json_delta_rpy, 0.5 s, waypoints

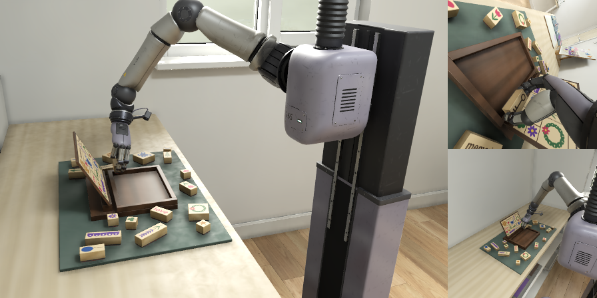R 475 -339 73, 24 -12 -96, 11 99 -10, 48, tips 13 8 104, 20 68 106, 5 68 105, -8 35 49. Base. Camera 702 812 580, -41 -84 -37, -90 43 3

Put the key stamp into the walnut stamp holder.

{"arm": {"position": {"x": -0.7, "y": 0.5, "z": -20.9}, "grip": 0.41, "thumb": {"thumb_x": 0.5, "thumb_y": 6.8, "thumb_z": -0.1}, "index": {"index_x": -0.2, "index_y": -2.1, "index_z": -0.2}, "middle": {"middle_x": -0.1, "middle_y": -3.5, "middle_z": -0.6}, "ring": {"ring_x": 0.0, "ring_y": 0.0, "ring_z": -0.1}}, "base": {"forward": -0.2, "left": -0.1, "turn_left": 0.0}}
